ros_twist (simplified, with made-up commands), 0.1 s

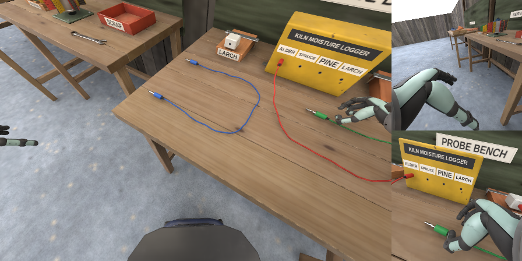R 494 -433 34, 39 40 -83, 77 -64 5, 17, tips 14 19 91, 14 59 92, 6 37 62. L 427 430 52, 54 -21 -81, -39 -92 -3, 81, tips 13 10 103, 18 -89 104, 3 -89 105. Base. Camera 247 -3 357, 52 -2 -85, -3 -100 1

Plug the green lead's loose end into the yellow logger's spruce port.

right_twist: {linear: {x: 0.029, y: 0.036, z: -0.081}, angular: {x: 0.00, y: 0.10, z: -0.06}}
right_gripper: {position: 0.013}
right_thumb: {thumb_x: -0.003, thumb_y: 0.021, thumb_z: -0.010}
right_index: {index_x: 0.009, index_y: -0.045, index_z: -0.020}
right_middle: {middle_x: 0.000, middle_y: 0.000, middle_z: 0.000}
left_twist: {linear: {x: 0.000, y: 0.000, z: 0.000}, angular: {x: 0.00, y: 0.00, z: 0.00}}
left_gripper: {position: 0.081}
left_thumb: {thumb_x: 0.000, thumb_y: 0.000, thumb_z: 0.000}
left_index: {index_x: 0.000, index_y: 0.000, index_z: 0.000}
left_middle: {middle_x: 0.000, middle_y: 0.000, middle_z: 0.000}
cmd_vel: {linear: {x: 0.000, y: 0.000}, angular: {z: 0.00}}
